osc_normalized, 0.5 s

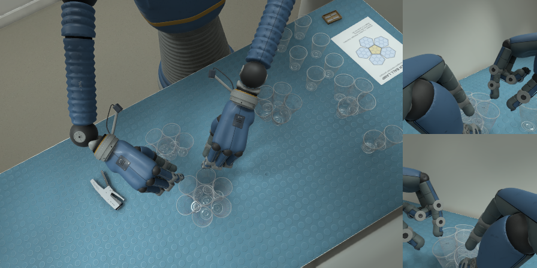R 935 -291 148, 13 54 -83, 91 27 31, 8, tips 26 51 198, 29 98 200, 11 70 120, -19 65 107. L 927 -172 149, 9 -55 -83, -89 33 -31, 8, tips 26 -51 198, 29 -99 200, 11 -70 120, -18 -65 107. Camera 1301 -192 1134, -43 3 -90, 32 94 -12

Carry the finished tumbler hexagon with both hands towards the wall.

[0.001, 0.004, 0.002, 0.000, 0.000, -0.001, 0.90, 0.000, 0.000, 0.000, 0.000, 0.000, 0.000, 0.000, 0.000, 0.000, 0.000, 0.000, 0.000, 0.001, -0.012, -0.003, 0.012, 0.009, -0.002, 0.89, 0.000, 0.000, 0.000, 0.000, 0.000, 0.000, 0.000, 0.000, 0.000, 0.000, 0.000, 0.000]
